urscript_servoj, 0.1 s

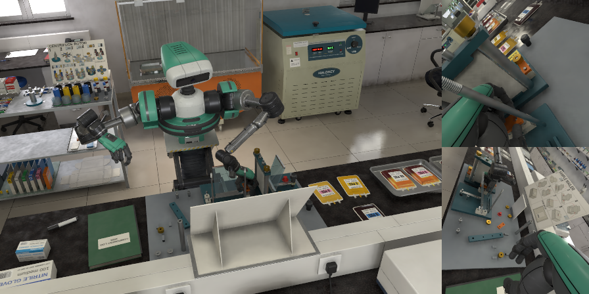R joints 54 74 -12 103 109 -96 -31, 427 -337 319, 0 0 -100, 50 87 0, 31, tips 15 24 124, 24 70 126, 6 70 125, -10 40 66, -21 39 60. L joints 116 31 -125 106 87 -96 159, 449 193 74, -3 -1 -100, -2 -100 1, 9, tips 18 -30 106, 18 -63 107, 6 -45 63, -10 -43 56, -22 -41 51. Torso joints 238. Base. Camera 1816 -171 1187, -84 15 -52, 21 98 -4
servoj([0.9478, 1.2896, -0.2129, 1.8035, 1.9032, -1.6798, -0.5386]) # right
rq_move(172) # right
set_thumb([0.015, 0.024, 0.124]) # right
set_index([0.024, 0.070, 0.126]) # right
set_middle([0.006, 0.070, 0.125]) # right
set_ring([-0.010, 0.040, 0.066]) # right
set_little([-0.021, 0.039, 0.060]) # right
servoj([2.0229, 0.5376, -2.1886, 1.8545, 1.5226, -1.6726, 2.7726]) # left
rq_move(231) # left
set_thumb([0.018, -0.030, 0.106]) # left
set_index([0.018, -0.063, 0.107]) # left
set_middle([0.006, -0.045, 0.063]) # left
set_ring([-0.010, -0.043, 0.056]) # left
set_little([-0.022, -0.041, 0.051]) # left
set_torso([0.238])
set_base([0.000, 0.000, 0.0000])

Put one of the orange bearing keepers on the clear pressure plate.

set_thumb([0.015, 0.023, 0.124]) # right
set_middle([0.006, 0.069, 0.125]) # right
set_ring([-0.010, 0.040, 0.065]) # right
set_little([-0.021, 0.039, 0.059]) # right
servoj([2.0092, 0.5330, -2.1927, 1.8473, 1.5136, -1.6639, 2.7764]) # left
rq_move(255) # left
set_thumb([0.018, -0.036, 0.104]) # left
set_index([0.019, -0.058, 0.105]) # left
set_middle([0.006, -0.044, 0.063]) # left
set_ring([-0.011, -0.043, 0.056]) # left
set_little([-0.021, -0.041, 0.052]) # left
set_base([0.000, 0.000, 0.0001])
